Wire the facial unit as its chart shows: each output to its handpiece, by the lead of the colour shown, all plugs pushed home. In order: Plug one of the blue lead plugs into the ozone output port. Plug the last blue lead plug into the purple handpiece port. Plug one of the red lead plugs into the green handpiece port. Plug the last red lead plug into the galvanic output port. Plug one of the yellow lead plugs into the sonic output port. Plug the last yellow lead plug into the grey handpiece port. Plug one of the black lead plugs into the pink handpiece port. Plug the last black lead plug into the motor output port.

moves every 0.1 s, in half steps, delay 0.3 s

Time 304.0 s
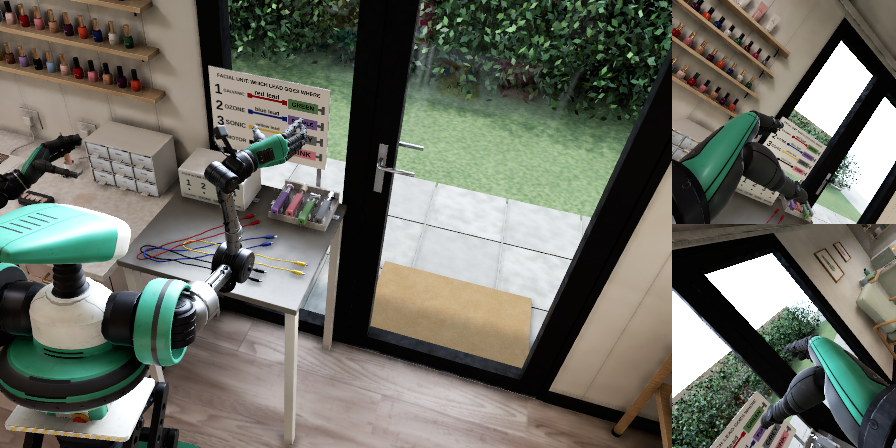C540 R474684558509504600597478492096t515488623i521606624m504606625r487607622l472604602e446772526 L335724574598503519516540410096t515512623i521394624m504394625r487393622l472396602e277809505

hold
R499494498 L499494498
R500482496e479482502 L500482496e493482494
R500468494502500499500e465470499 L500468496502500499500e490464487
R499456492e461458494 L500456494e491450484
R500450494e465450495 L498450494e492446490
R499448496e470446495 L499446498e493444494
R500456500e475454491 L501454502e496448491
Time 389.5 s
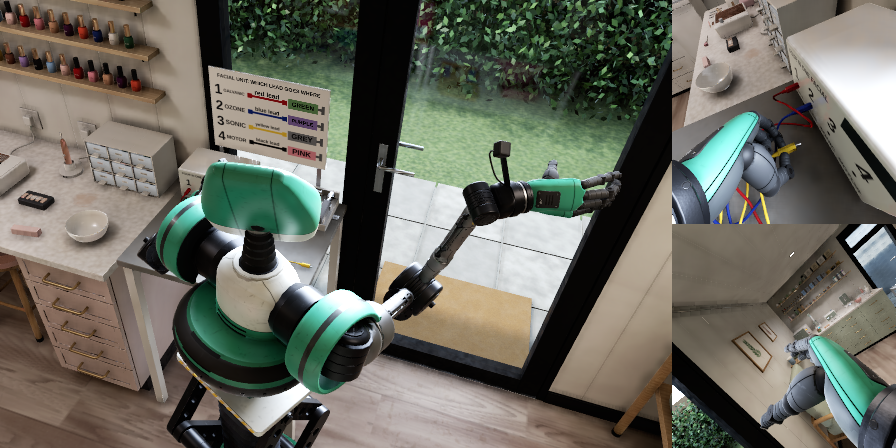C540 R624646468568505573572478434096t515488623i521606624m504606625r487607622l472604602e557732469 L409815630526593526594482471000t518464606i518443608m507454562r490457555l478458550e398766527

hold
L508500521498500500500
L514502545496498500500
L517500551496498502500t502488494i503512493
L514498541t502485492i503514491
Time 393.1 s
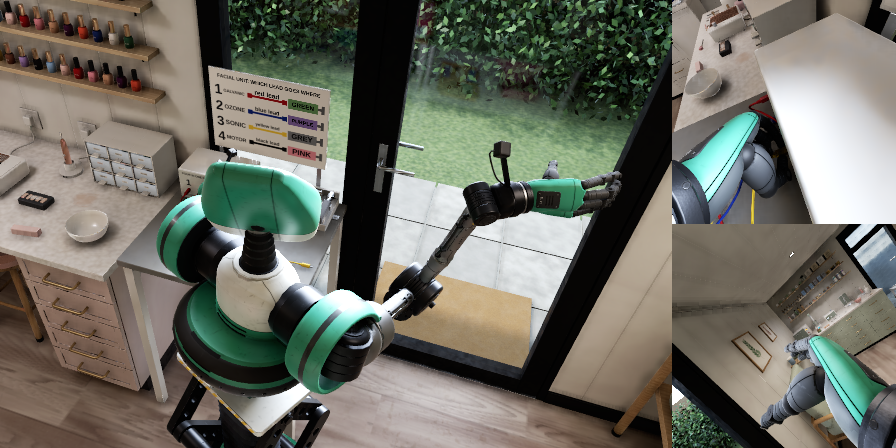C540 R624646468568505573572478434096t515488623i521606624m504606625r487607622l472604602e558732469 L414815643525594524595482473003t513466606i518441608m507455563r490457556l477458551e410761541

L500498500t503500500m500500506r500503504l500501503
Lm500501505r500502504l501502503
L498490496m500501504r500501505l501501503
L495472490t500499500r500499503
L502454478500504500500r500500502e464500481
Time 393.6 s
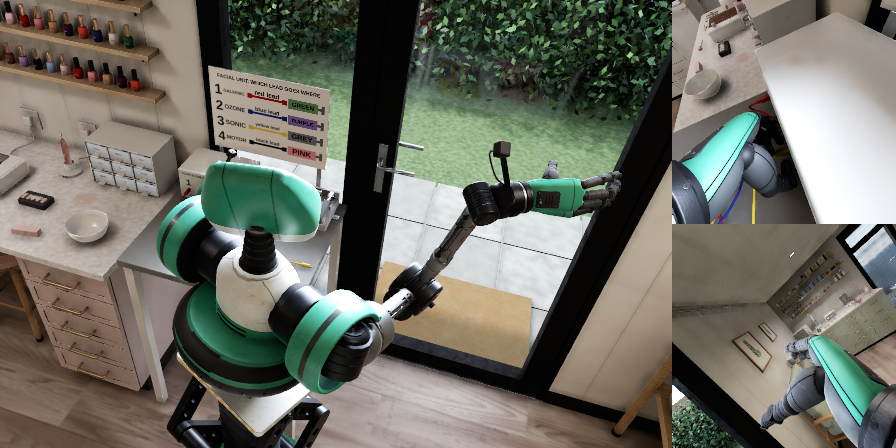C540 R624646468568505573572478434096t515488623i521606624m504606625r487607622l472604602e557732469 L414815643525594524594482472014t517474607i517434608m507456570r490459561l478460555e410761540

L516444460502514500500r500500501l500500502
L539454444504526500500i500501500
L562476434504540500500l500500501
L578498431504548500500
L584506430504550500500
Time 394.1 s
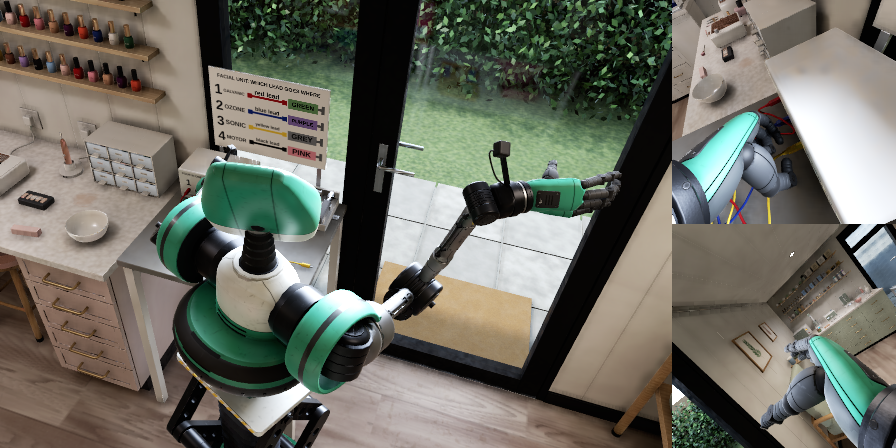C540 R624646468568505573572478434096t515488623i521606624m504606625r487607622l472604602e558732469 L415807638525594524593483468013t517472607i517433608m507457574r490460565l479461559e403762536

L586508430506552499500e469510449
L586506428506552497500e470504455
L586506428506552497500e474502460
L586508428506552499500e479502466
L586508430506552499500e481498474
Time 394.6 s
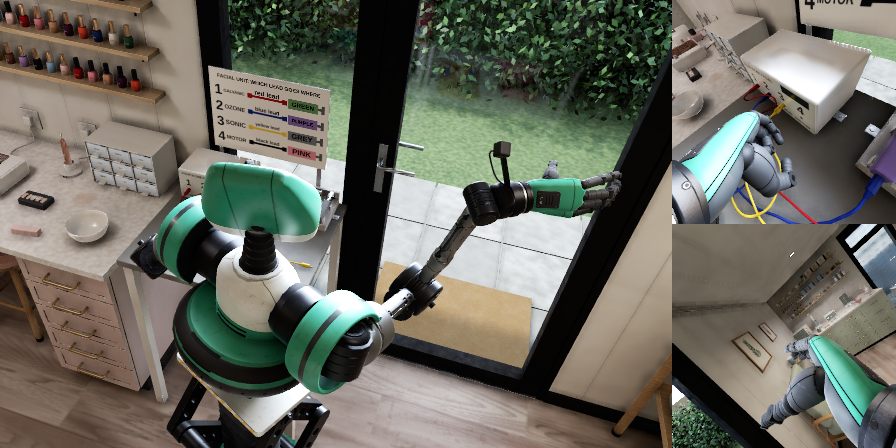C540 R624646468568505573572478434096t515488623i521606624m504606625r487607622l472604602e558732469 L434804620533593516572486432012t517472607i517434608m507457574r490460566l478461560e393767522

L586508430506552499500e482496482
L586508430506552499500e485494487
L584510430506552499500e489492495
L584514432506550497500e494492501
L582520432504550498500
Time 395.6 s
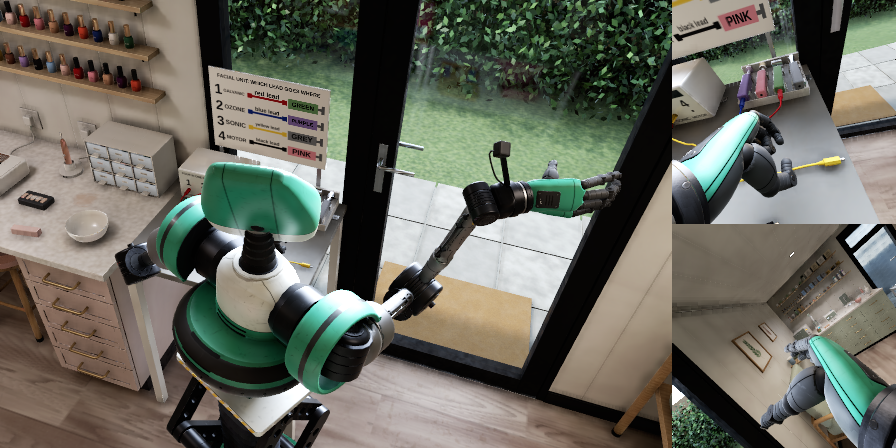C540 R624646468568505573572478434096t515488623i521606624m504606625r487607622l472604602e557732469 L479810582537593492488496401012t517472607i517434608m507457574r490460566l478461560e386765514

hold
hold
L500500500
hold
hold
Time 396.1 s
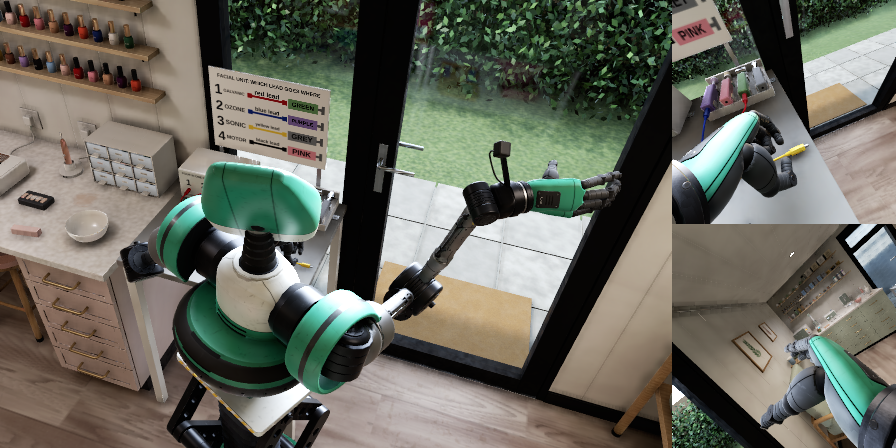C540 R624646468568505573572478434096t515488623i521606624m504606625r487607622l472604602e557732469 L488814574535593487469499405012t517472607i517434608m507457574r490460566l478461560e388765516

hold
L512514503498498502500
L523528508494498503500
L523538508
L516542505498498500500
L508536501498498500500
L502526500
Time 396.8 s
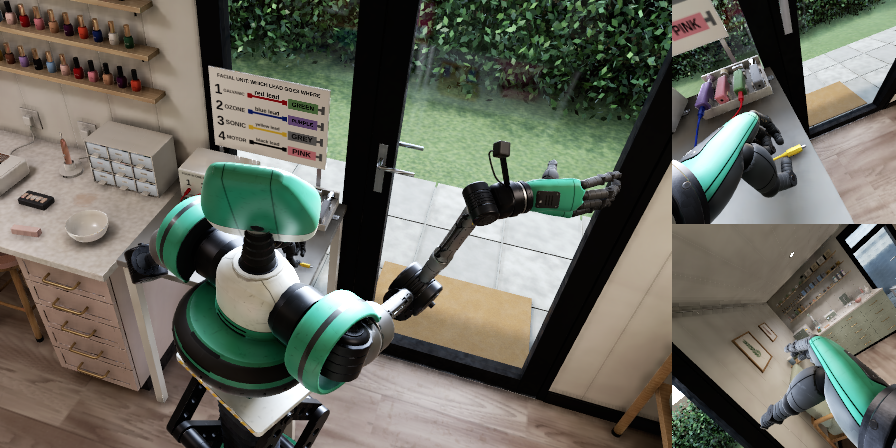C540 R624646468568505573572478434096t515488623i521606624m504606625r487607622l472604602e557732469 L491817575535593486470496405012t517472607i517434608m507457574r490460566l478461560e391768517

L498512500
L498508498
Li500499501
hold
L498506498t500497500i500501501
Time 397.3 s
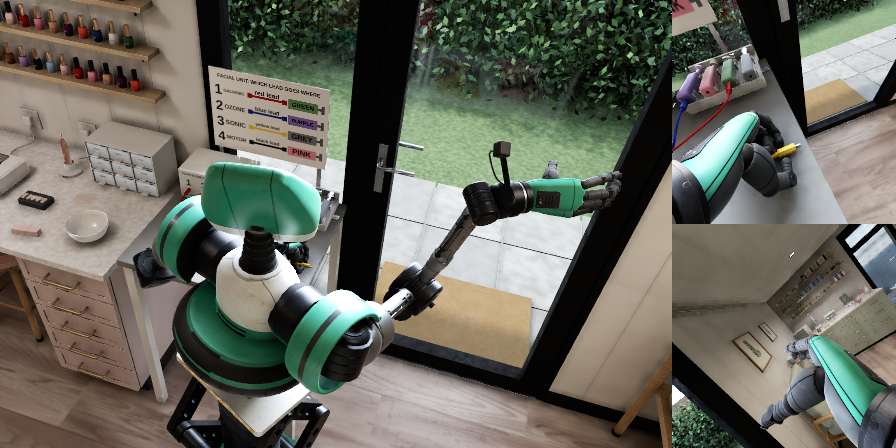C540 R624646468568505573572478434096t515488623i521606624m504606625r487607622l472604602e557732469 L493824575535592485471495405012t517472607i518435607m507457574r490460566l478461560e395771517

Lt500495500i500504501
hold
Lt500497500i500504501
Lt500498500i500504501
Lt500498500i500504501
Lt500498500i500504501
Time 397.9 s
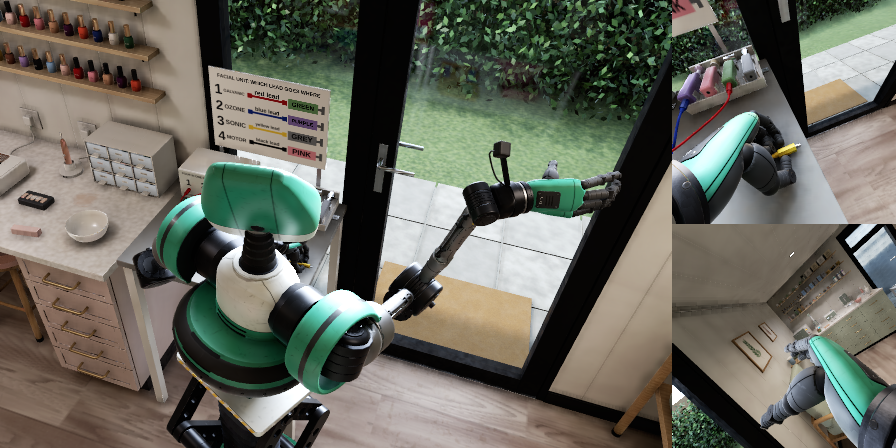C540 R624646468568505573572478434096t515488623i521606624m504606625r487607622l472604602e557732469 L493824576535592485471496404006t518468607i518438607m507457574r490460566l478461560e395771517

Lt500498498i500503499
L500506498t501489493i502510494m500500498r500500498l501499498
Lt503481488i504517488m500500497r500500497
Lt503479487i504519488m500500497r500500497l501500497
Li504520488m500500497r500500497l501500497
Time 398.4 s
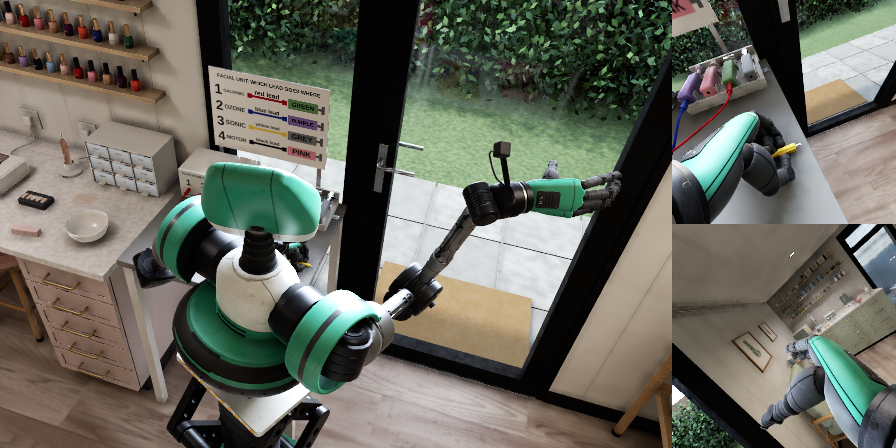C540 R624646468568505573572478434096t515488623i521606624m504606625r487607622l472604602e557732469 L493824576535592485471496404002t518466607i518441607m507457574r490460566l478461560e395771517

Lm500500497r500500497
Lt503479487m500500497r500500497l500500498
Lm500500497r500500497l500500498
hold
Lm500500497r500499497l500499498
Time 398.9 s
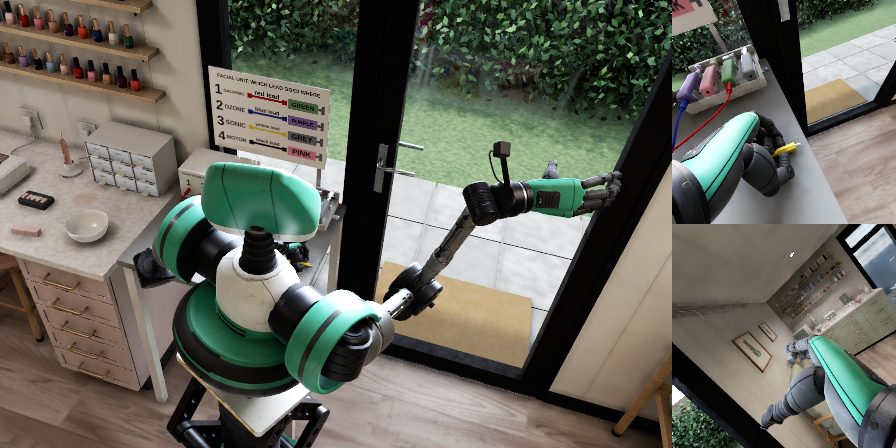C540 R624646468568505573572478434096t515488623i521606624m504606625r487607622l472604602e557732469 L493824576535592485471495404000t518464605i519443606m507456569r490460561l479460556e395771517

hold
L498502498
L498488498i504520486m500499498r500499499l500499499
L496472500500498502500
L495450509500488500500t503481488i504519487r500499499l500499499e495492507
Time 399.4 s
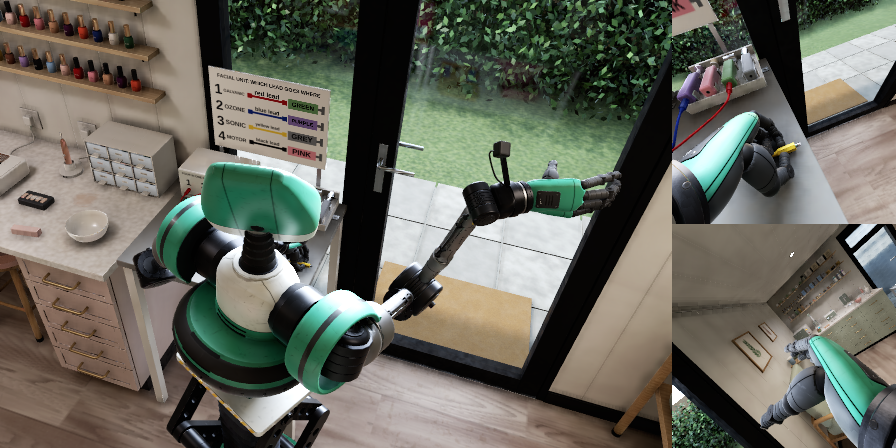C540 R624646468568505573572478434096t515488623i521606624m504606625r487607622l472604602e557732469 L493824576535592485471495404000t518464605i519443607m507456564r490459557l479460552e395771517

L493442515498476500500t502485491i503515490m500499499r499499499l500499498e504502504
L498448522498462500500t501490494i502511493m500499498r499499498e526518498
L503462528496450500500m500499499
L507476531496446500500t502487493i503513492r500499500
L507486531496444500500t502484491i503515490m500500501l500500501
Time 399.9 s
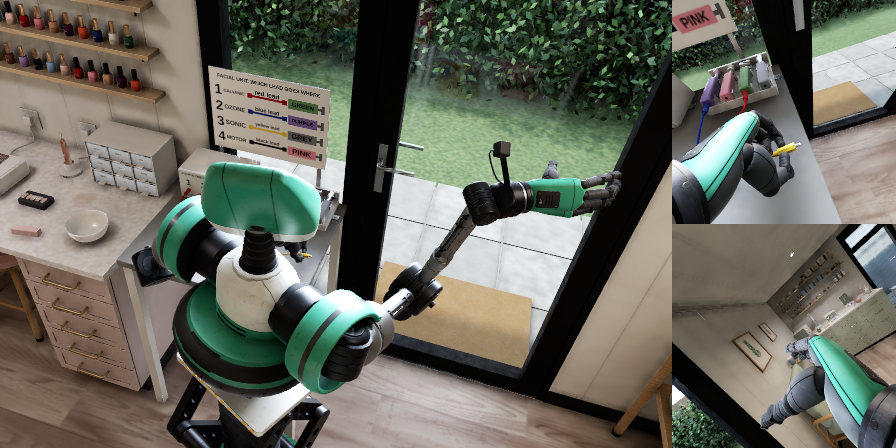C540 R624646468568505573572478434096t515488623i521606624m504606625r487607622l472604602e557732469 L492814578536593488483494402000t518464605i519443607m507455562r490458556l478458550e395770517

L507492531498444502500t503482490i504517489
L509494531498444502500t502480488i504519487
L509498531496444500500t503479487i504520486e577516511
L509500529496444500500e578510515
L509502529496444502500t503481488i504518487e580506515
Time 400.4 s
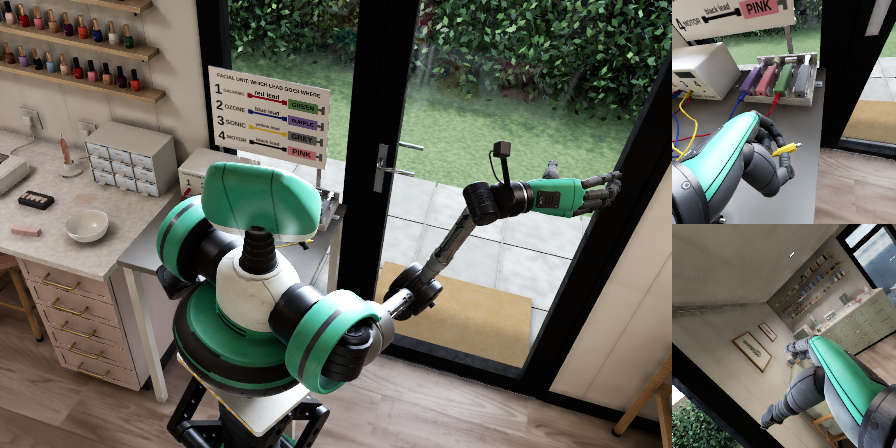C540 R624646468568505573572478434096t515488623i521606624m504606625r487607622l472604602e557732469 L493809587537593504533491406000t518464605i519443607m507454562r490457556l478458551e410779516

L511504529496444502500t503480488i504519487e584500514
L511506531498444500500t503479487i504520486e582492517
L511510529498446500500
L510514525498452502500
L508516521498460502500
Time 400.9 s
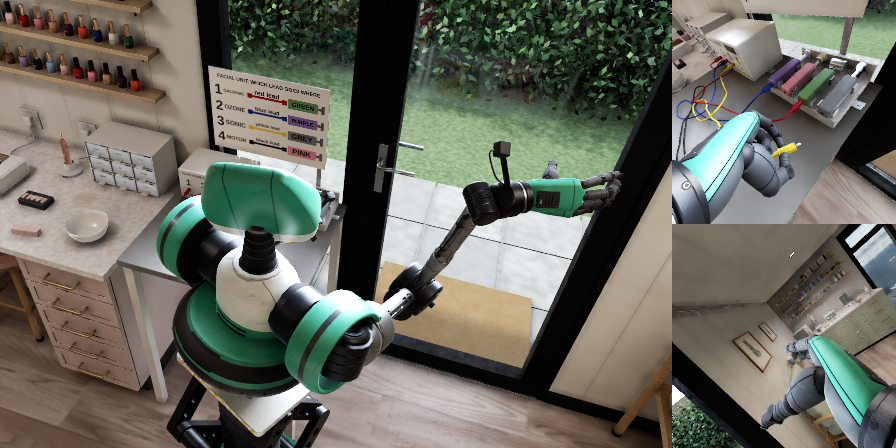C540 R624646468568505573572478434096t515488623i521606624m504606625r487607622l472604602e558732469 L495810596531593519575488435000t518464605i519443607m507454562r490457556l478458551e431781519

L506518518498470500500
L505516512498478500500t503481488i504519486
L503510506500488500500t502485492i503515490m500500499r500499499l501500499
Lt501489495i502511493
Lt501492496i502509494
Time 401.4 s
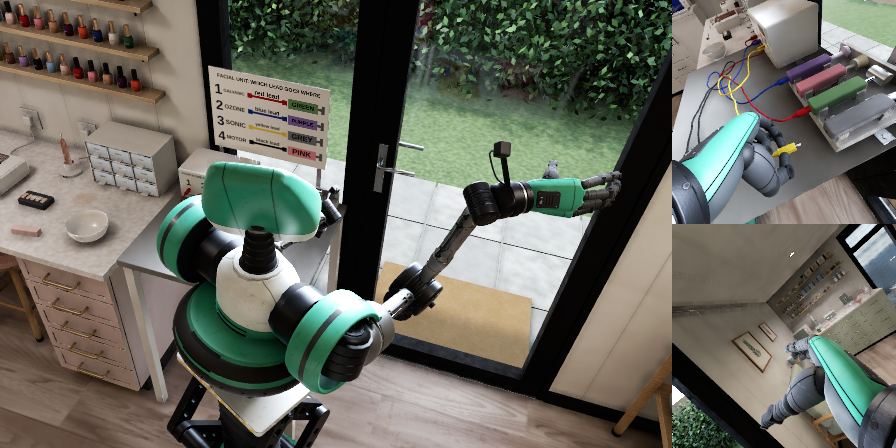C540 R624646468568505573572478434096t515488623i521606624m504606625r487607622l472604602e557732469 L497815602521594527594488467000t518464605i519443607m507454562r490457556l478458551e448777523

L500498498
Lm500500501l500500501
hold
hold
L506500524498492500500
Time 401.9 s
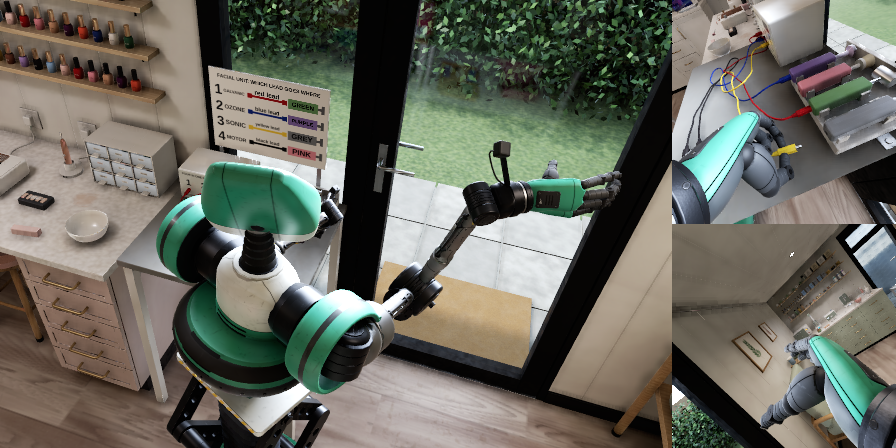C540 R624646468568505573572478434096t515488623i521606624m504606625r487607622l472604602e557732469 L497815602520594527595488471001t517465606i520443607m507454561r490456555l478458550e451776523

L514500543498484500500
L516498545498486500500t502490495i501510494r500501501
L512498539498492502500t503487493i502512492
L509498529t503485492i502514491
L506498520t503483490i504516489
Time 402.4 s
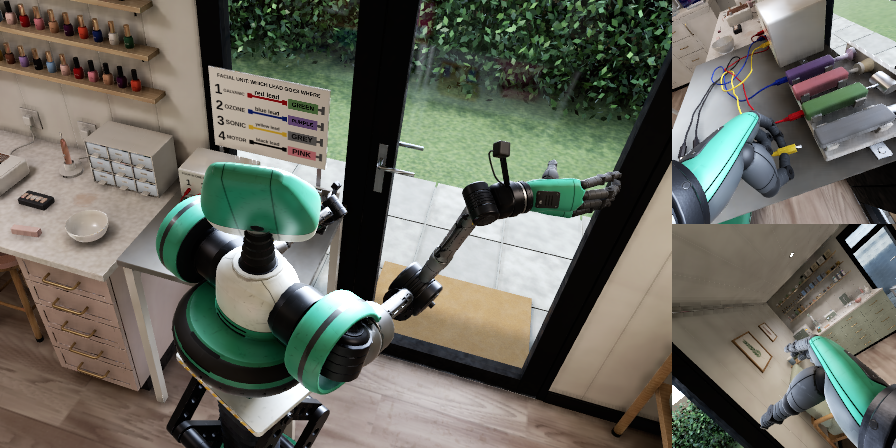C540 R624646468568505573572478434096t515488623i521606624m504606625r487607622l472604602e557732469 L499816608518594528597488478001t517465606i520443607m507454562r490456555l478458551e455773526

Lt503483491i504515490
L500498504502500498500t503488494i502512492r500499499
Lt503485492i503514491
Lt504483491i503516489
Lt504481489i502518487
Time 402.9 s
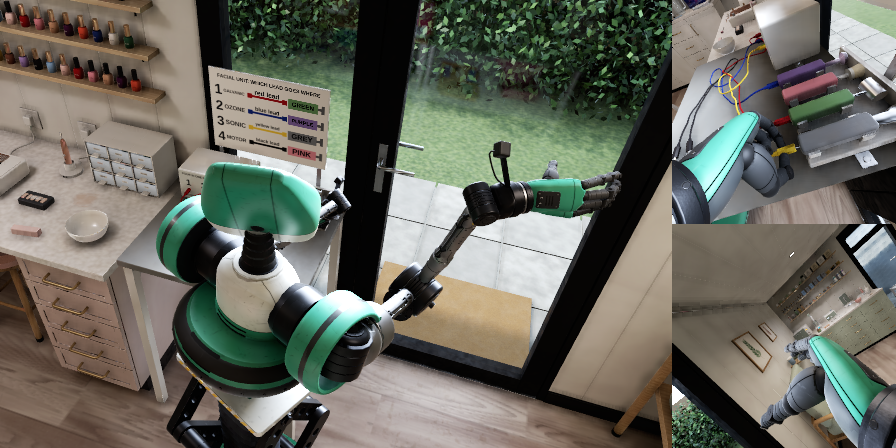C540 R624646467568505573572478434096t515488623i521606624m504606625r487607622l472604602e557732469 L501815613517595527597489480001t517465605i519443607m507454562r490457556l478458551e461766531

Lt505479487i504520485
Lr500501500
L503498506498494498500i504519486
L505498510498484496500
L507498515497482494500
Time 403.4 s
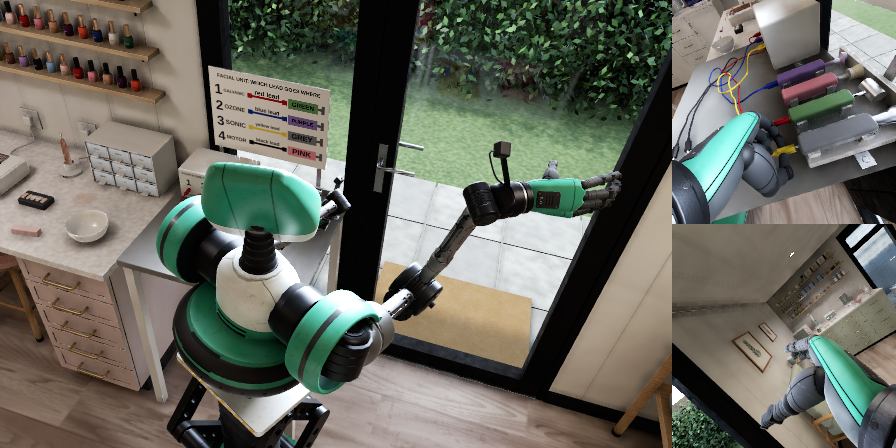C540 R624646468568505573572478434096t515488623i521606624m504606625r487607622l472604602e557732469 L501816613517595528597488480001t517464605i519443607m507454562r490456555l478458551e461767531

L508500519497484494500
L506496520500490496500
L504494520
L504496520t505479487i504520487
L503498516
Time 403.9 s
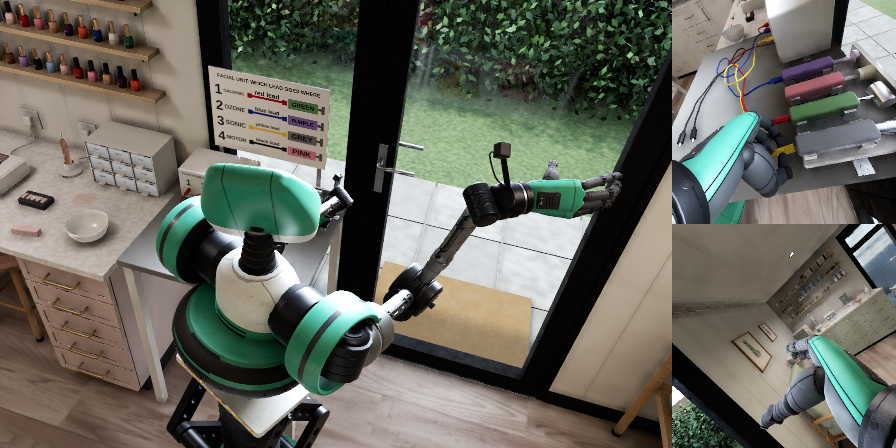C540 R624646467568504573572478434096t515488623i521606624m504606625r487607622l472604602e557732469 L502816614517595527599485492000t515464605i519443607m507454562r490457556l478458551e465762534

L503498516
L503498514500500500500
hold
hold
L499500508502510502500t505487493i503513492
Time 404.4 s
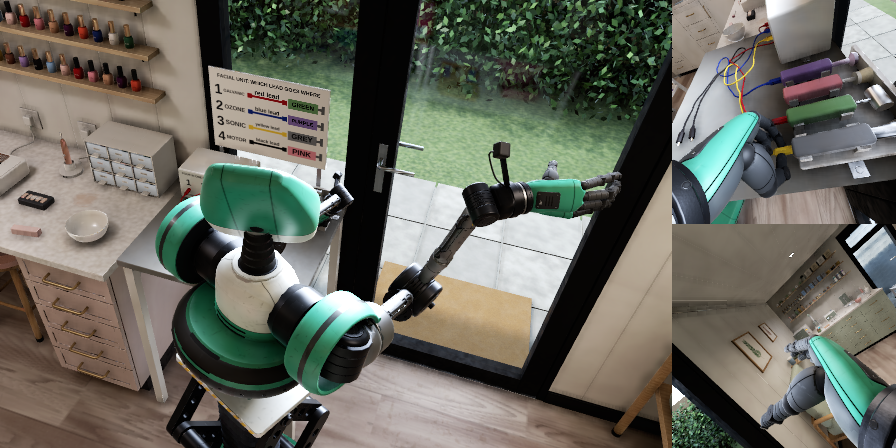C540 R624646467568504573572478434096t515488623i521606624m504606625r487607622l472604602e557732469 L502815615517595528599484493000t513463605i519443607m507454562r490457556l478458551e466759535

L496500502505520506500t501498499i500503499
L496500498503520506500t500501500i500499500
L496500496500514504500t500501500i500499500
Lt500502500i500499499
L498502498500502502500t500503501i500498500
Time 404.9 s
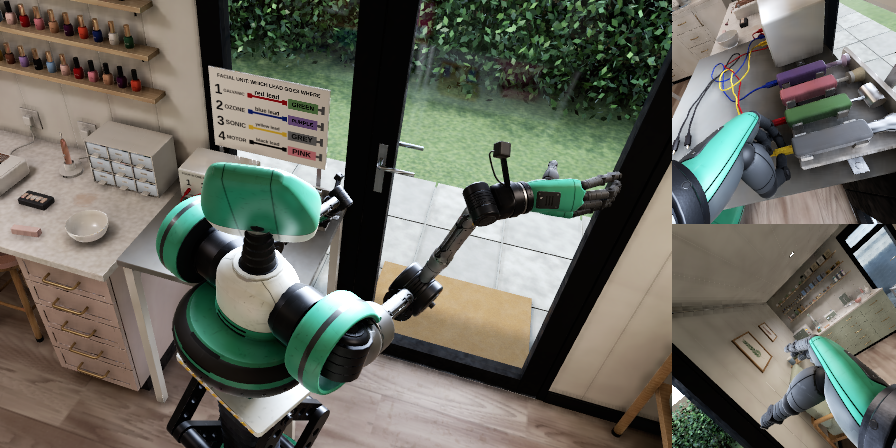C540 R624646467568505573572478434096t515488623i521606624m504606625r487607622l472604602e557732469 L502815615517594528598487484001t513464605i518442608m507454562r490457556l478458551e464762534

Lt500507501i499493500m500501503r500502502l501501502
Lt503508501i499493500m500501506r500501503l500501502
Lt503504500i499496500r500500505l501502505
Lt503501500m500500506r500501506l500501503
Lt502499500m500500505r500501503l501501505
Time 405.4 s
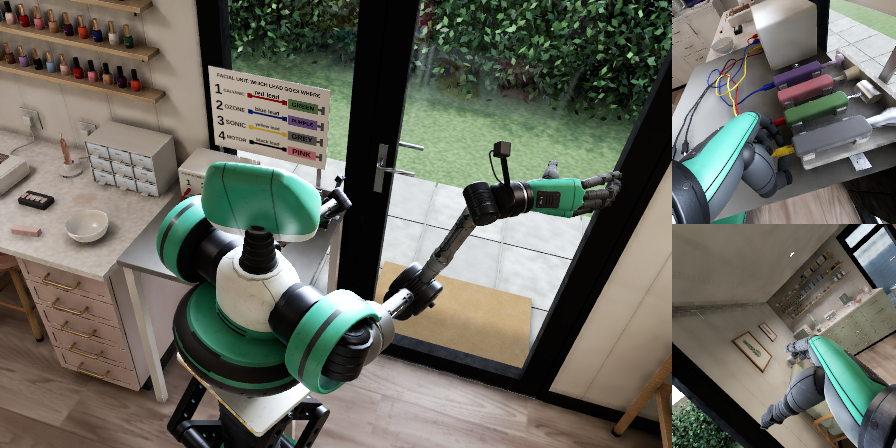C540 R624646468568505573572478434096t515488623i521606624m504606625r487607622l472604602e557732469 L501816615517595528597489480009t513470606i518436607m507455564r490458557l478458552e462765533

L500496498m500501505r500500502l501501504
L497478492r500500502
L492458483500504500500
L479448466502516500500r500500502l500500501e448542481
L463450447502530500500r500500502
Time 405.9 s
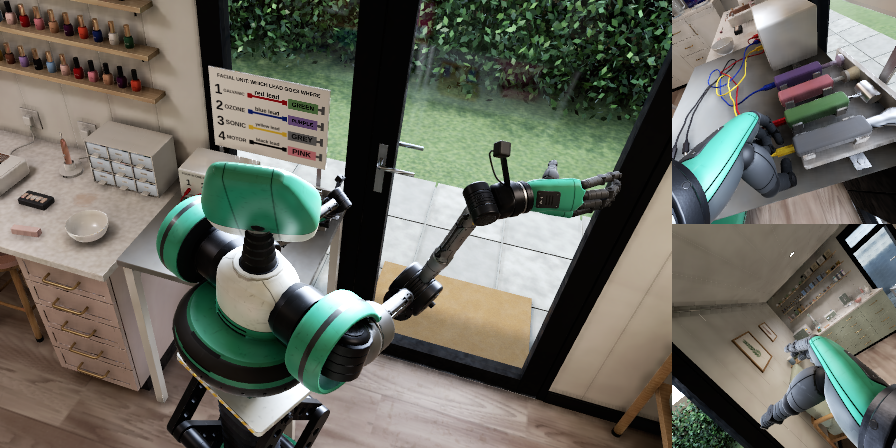C540 R624646468568505573572478434096t515488623i521606624m504606625r487607622l472604602e557732469 L501815615517595528597489480012t517472606i517434607m507456573r490459563l479461558e462765532

L448470437502544500500
L440490433504554500500r500501501
L438504433504560500500
L440506433504560500500e360520445
L440506435504560502500
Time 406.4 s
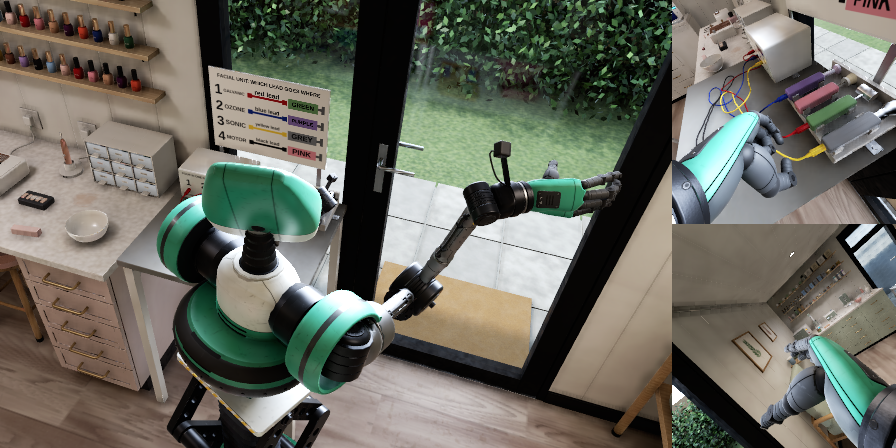C540 R624646468568505573572478434096t515488623i521606624m504606625r487607622l472604602e558732469 L493804603524594524589489456012t517472606i517434607m507457574r490459566l479461560e446776526

L442506435504560502500
L442508435504560500500
L442508435504560500500
L442508437504560500500
L442510437504558500500e382418441
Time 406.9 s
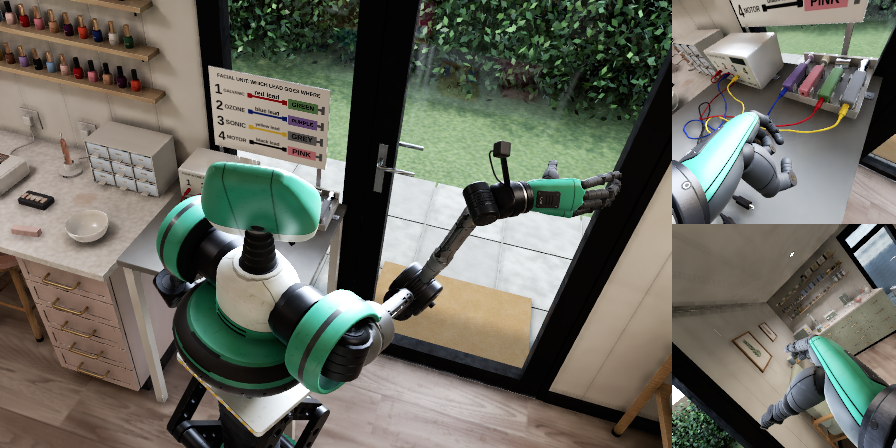C540 R624646468568505573572478434096t515488623i521606624m504606625r487607622l472604602e557732469 L477805585534593512552492415012t517472606i517434607m507457574r490460566l479461560e409780511

L442518437504558500500
L444524437504558500500
L449524442504552498500
L455524452504546498500e455426470
L466520463502534500500e476454474
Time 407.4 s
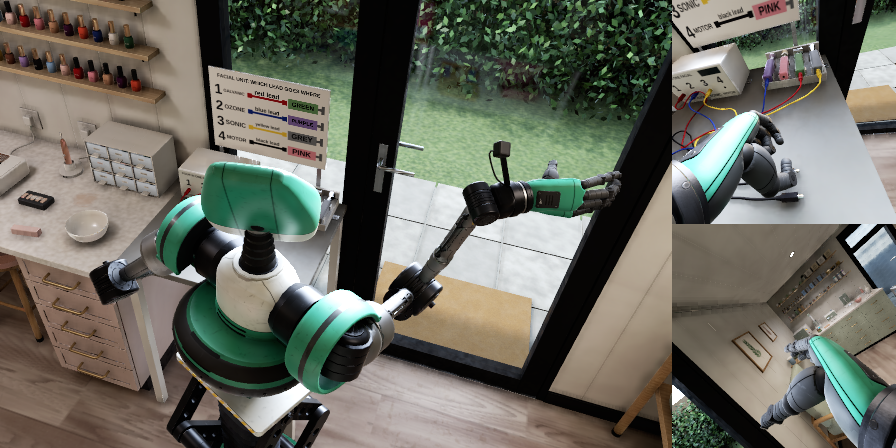C540 R624646468568505573572478434096t515488623i521606624m504606625r487607622l472604602e557732469 L461808567537593496499496400012t517472606i517434607m507457574r490460566l479461560e377762495

L476514474502524500500e487470485
L487506487e493484493
L496504496500504500500e498496498
L500500500
hold
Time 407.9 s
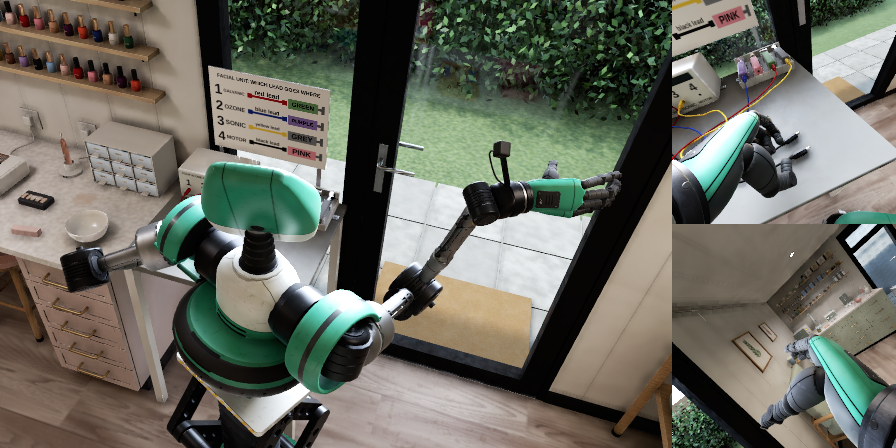C540 R624646468568505573572478434096t515488623i521606624m504606625r487607622l472604602e557732469 L452813557535593486466499406012t517472606i517434607m507457574r490460566l479461560e366744487

hold
L510514495496494500500t500499500i500501500e516534482
L521528490494490503500t501495499i501504499m500500499r500500499l500500499e535564467
L523538490496490502500t500499500i500501500m499500500r499500500l500501500
L519542492498492502500t501495498i501504498m500500499r500499498l500500498
L510538495498494500500t500501500i500501500m500500501r500499500l501500500
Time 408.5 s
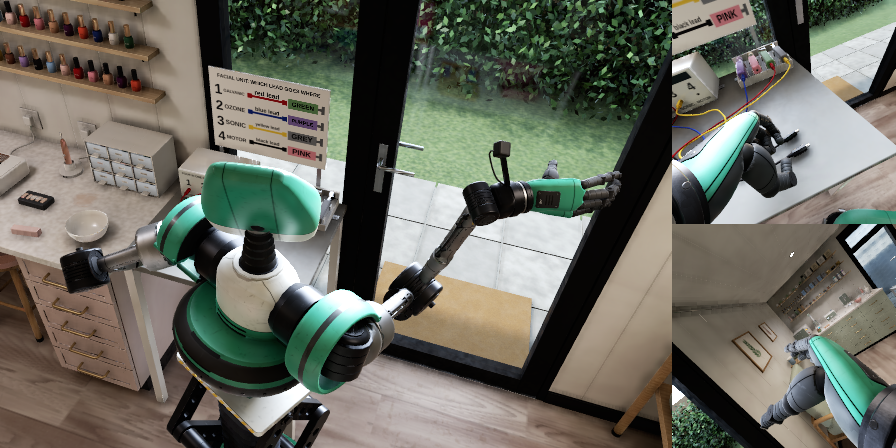C540 R624646468568505573572478434096t515488623i521606624m504606625r487607622l472604602e557732469 L452815556535593486467498406012t517472606i517434607m507457574r490460566l479461560e367746485

L504526500t500498499i500504499m500500499r500500499l500499499
L500514500500500500500t499502502i499498502m500500501r500500501l500500501
Lt500502501
Lt500502501i499496502r500500501
Lt500502501
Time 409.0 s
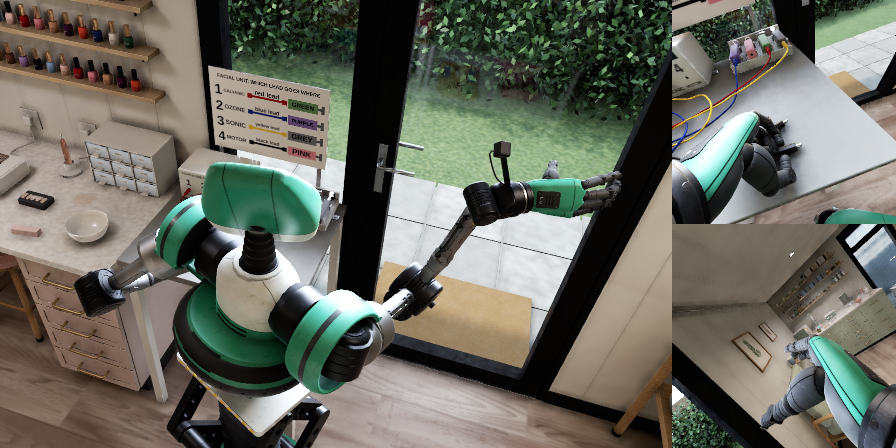C540 R624646468568505573572478434096t515488623i521606624m504606625r487607622l472604602e557732469 L456824554535593485473495404006t518469605i518438606m506457573r490459565l479461559e373757481

Li499496503
Li499495503
Lt500496501i500502502
L498506500i500503501
Lt500496500i500504501
